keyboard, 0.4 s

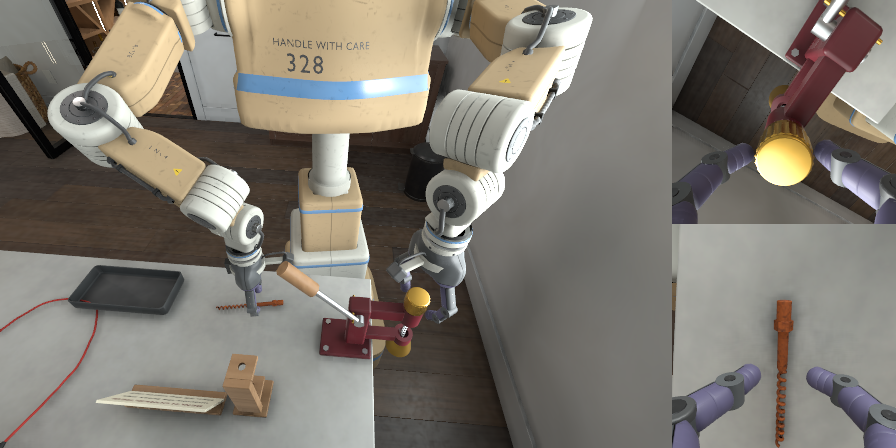R -149 582 355, 0 100 0, 11 0 -99, 34, tips 0 -26 146, 0 25 147. L 159 444 276, 0 100 0, -53 0 85, 45, tips 0 31 146, 0 -30 146. Base. Camera 619, 3 70 71, 100 -4 0

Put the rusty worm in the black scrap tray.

R> d1 f8 w1 x11 thumb 0 6 0 index 0 -5 0 L> w1 q1 x9 thumb 0 -4 0 index 0 5 0
